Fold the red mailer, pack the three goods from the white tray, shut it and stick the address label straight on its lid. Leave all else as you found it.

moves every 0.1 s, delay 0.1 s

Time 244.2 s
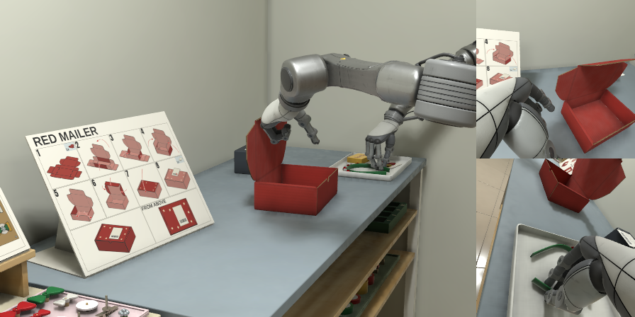C513 R609626785500600500417500444001t517540635i526557636m507557636r489544571e703529798 L529576633542575551585487449058t510500634i516398635m507453580r489457571e584538523

Rt501512495i498496497m499495496r500500497
Rt502518493i498494496m499492495
Rt501516494m499493496r500500497
R501495500t501515495i499492497r500500497
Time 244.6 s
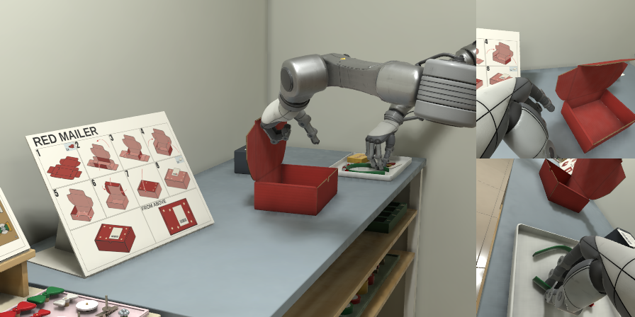C513 R610626786500600500417500444000t517542633i525557635m506556635r489544568e703529798 L529576633542575551585487449058t510500634i516398635m507453580r489457571e584538523

R501488500t501515495r500500497
R500480499t501515495r500500497
R500473499t501515495r500501497
R500468499t501514495r500501497
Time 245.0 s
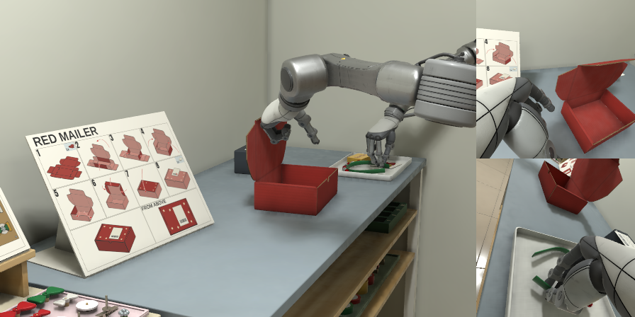C513 R609621786500600500417500444000t517542634i526557635m506556635r489544565e705526796 L529576633542575551585487449058t510500634i516398635m507453580r489457571e584538523

R501466500t501514495r500501497
R501474500t501514495
R501488500t501514495r500501498
Rt500514495
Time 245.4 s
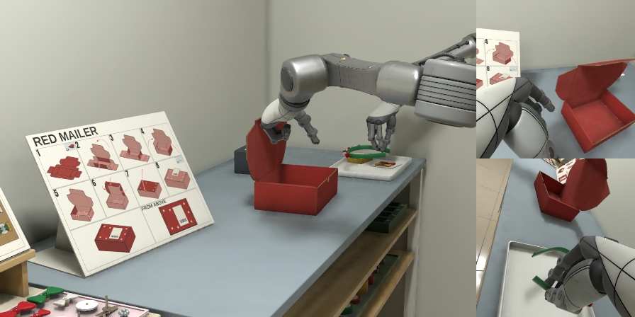C513 R610609786500600501417500444000t517542634i526557635m506557635r489545561e708522794 L529576633542575551585487449058t510500634i516398635m507453580r489457571e584538523

R500500499499500500500t500514495r500502499
Rt500514495
Rt500515495i497492497
Rt500515495
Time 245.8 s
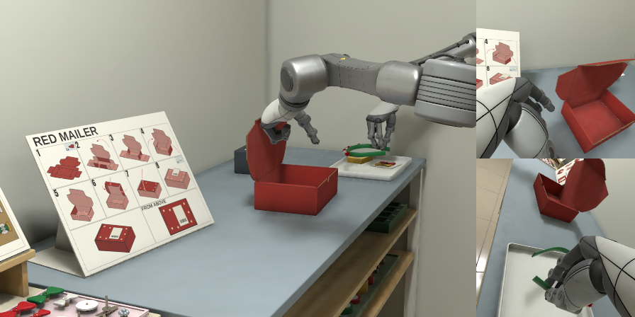C513 R609610785500600500417500444000t517542634i526557635m506557635r489547560e708522794 L529576633542575551585487449058t510500634i516398635m507453580r489457571e584538523

R490494490500507500500t500515495
R475487477501517500500t500514495m500493497
R466482466501524500500t500514494
R463479462500526500500t500514495
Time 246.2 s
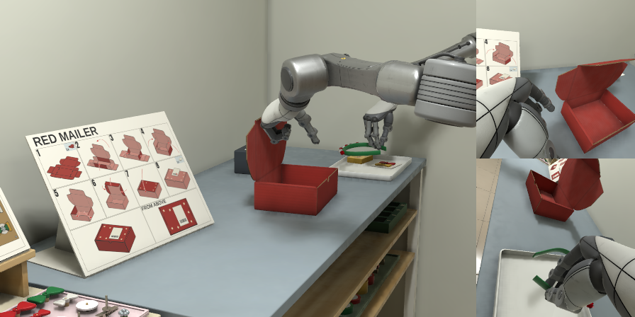C513 R601606778502600501408502462000t517543634i525557635m507557635r489547560e705524796 L529576633542575551585487449058t510500634i516398635m507453580r489457571e584538523

R462479461500526501500t500514494
R461480462500526502500t500514494e462528516
R462481462500527502500t500514494
R464482461501526502500t500514495
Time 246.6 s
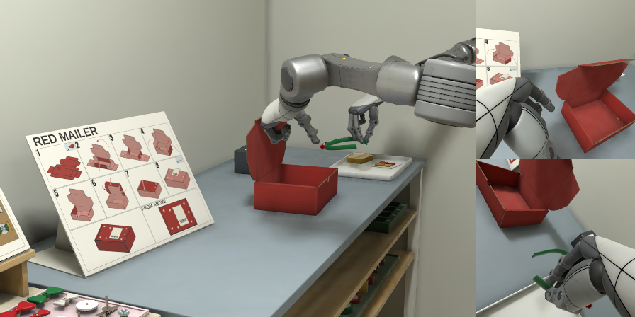C513 R588599765502600500400502493000t517543633i525557635m507557635r489547560e691535801 L529576633542575551585487449058t510500634i516398635m507453580r489457571e584538523

R467486457501526502500t499514495
R470490455501525502500t499514495
R473494452500524501500t499514495e414529490
R475498449501523500500t499514495
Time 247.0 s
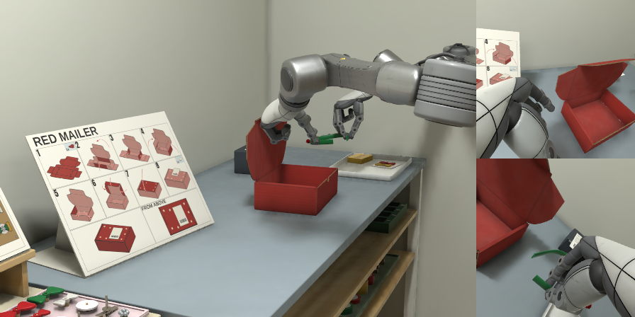C513 R574594747500600499404500529000t517542633i525557635m507556635r489547560e660549802 L529576633542575551585487449058t510500634i516398635m507453580r489457571e584538523

R477500447501523500500t499514495
R478501446501523500500t499514495e412512460 Le498502501
R479502446501523500500t499514495e419491454 Le498503501
R478502446501523500500t499514495i499492497e427473448 Le498498502
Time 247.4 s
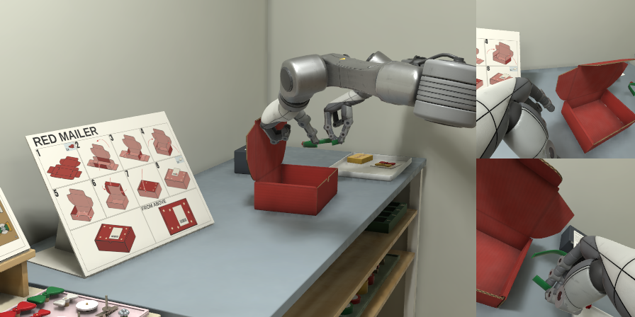C513 R564595723500600499421501562000t517542633i525557635m507556635r489547560e625552787 L529576633542575551585487449058t510500634i516398635m507453580r489457571e584538523

R479501450501521500500t499514495e439463446
R480501454500517500500t499514495e452460448
R480503457499513499500t499514495i498493497e462461449
R479505459498508499500t499514495e470464451
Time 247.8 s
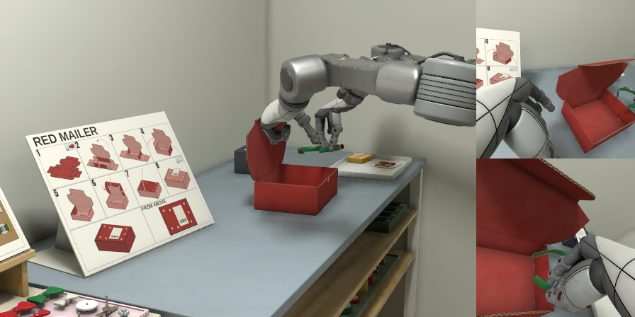C513 R555597704501600499440501580000t517542633i526557635m507557635r489547560e604536765 L529576632542575552585487449058t510500634i516398635m507453580r489457571e584537523

R478507462497504499500t499514495e477470455
R479507465496501499500t499514495e481486462
R482511471496500498500t499514495
R486516478495500497500t499514495
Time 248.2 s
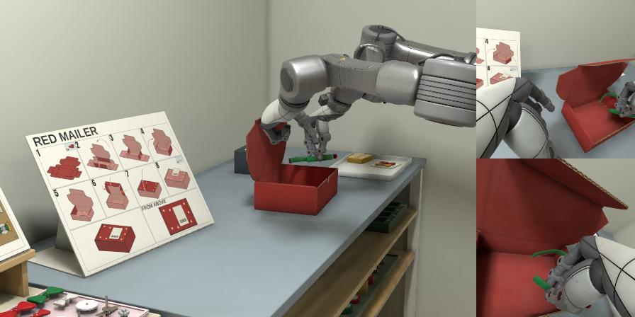C513 R546600688504600496443506582000t517542633i525557635m507556635r489547560e595529749 L529576632542575552585487449058t510500634i516398635m507453580r489457571e584537523

R491524488494500497500t499514495
R496530497493499497500t499514495
R498534502493499496500t499514495
R499535503493500496500t498514495
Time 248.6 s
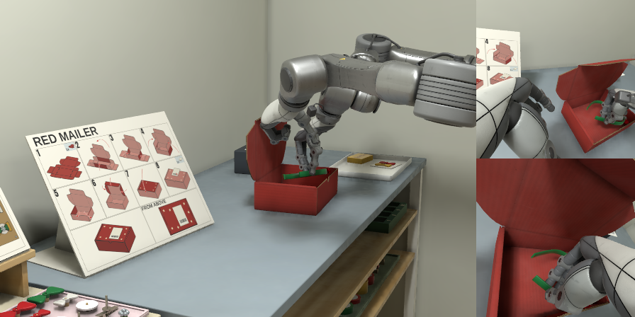C513 R543612685510599487444516581000t517542633i525557635m507556635r489547560e593539748 L529576632542575552585487449058t510500634i516398635m507453580r489457571e584537523

R500531502494500497500t498514495e500521505
R501525502t498514495e500515503
R501518502498500500500t498514495e500512502
R501515501t498515494e499513500
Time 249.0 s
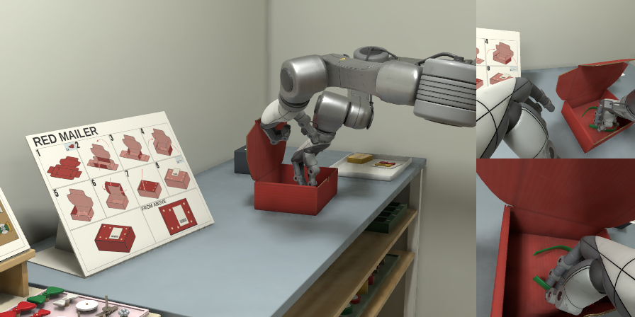C513 R543623685513598482444522580000t517542634i525557635m507556635r489547560e593546750 L529576632542575552585487449058t510500634i516398635m507453580r489457571e584537523

R501509501t498515495
Rt498515495
R502500500t498515495
Rt499516494i499494498
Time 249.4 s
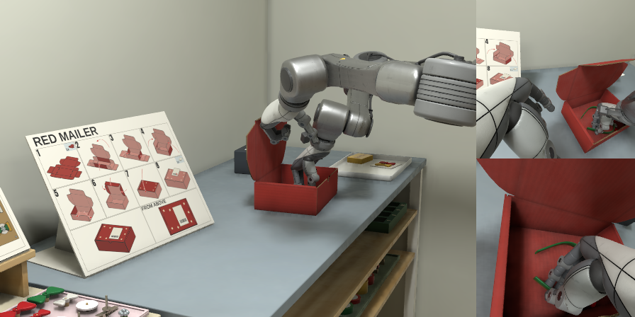C513 R543626685513597482444522580000t517541634i525557635m507556635r489547560e593548750 L529576632542575552585487449058t510500634i516398635m507453580r489457571e584537523

Rt499514495m499495497
R501499501t499506498i499498499m500498499
R500499502t500499500i499500500m501500500
Ri500501500m500501500
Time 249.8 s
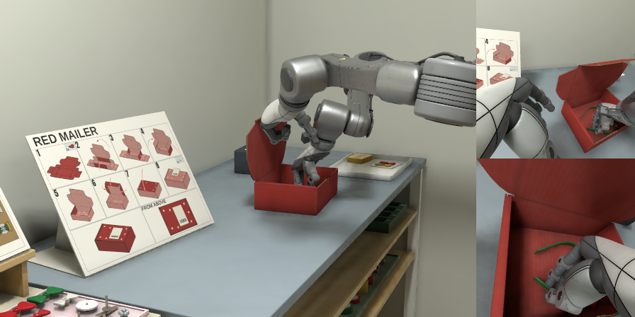C513 R543626685513597482444522580000t517541634i525557635m507556635r489547560e593548750 L529576632542575552585487449058t510500634i516398635m507453580r489457571e584537523

R500499502i500501500
R500498502t500500499i500501500m499501500
R500498503t500499500i500502500m500502500
R499492503t499494500i500507500m500507500r500499502
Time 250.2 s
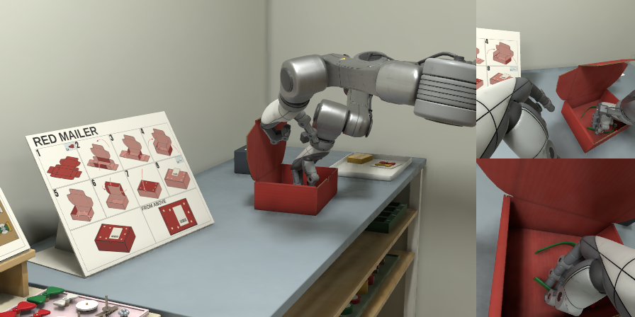C513 R542626686513597482444522580003t517539634i525558635m507557635r489547560e593547750 L529576632542575552585487449058t510500634i516398635m507453580r489457571e584537523

R498482505t498491500i500510500m500511500r500498505
R494469506504500502500t498489500i500512500m500513500r500499506
R491460506508500506500t498489500i500512500m500513500r500499506
R490455507511499508500t498489500i500512500m500512500r500499505
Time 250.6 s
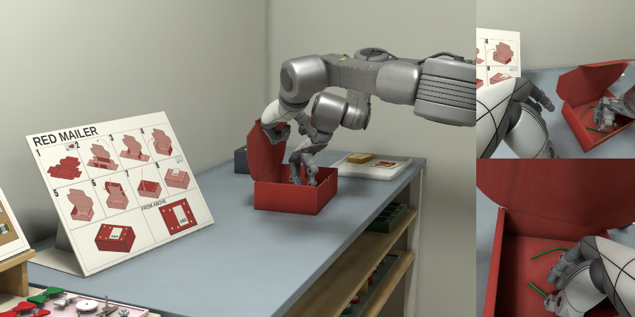C513 R540617688511598485444519581024t515529634i525569635m507570635r489545566e594541750 L529576633542575552585487449058t510500634i516398635m507453580r489457571e584537523

R492454511512499508500t498489500i500512500m500512500r500498504e501468491
R499463523509497506500t498489500i500512501m500511501r500499503e509472507
R509476536505494504500t498489499i500511500m500511500
R518487548502491502500t499493500
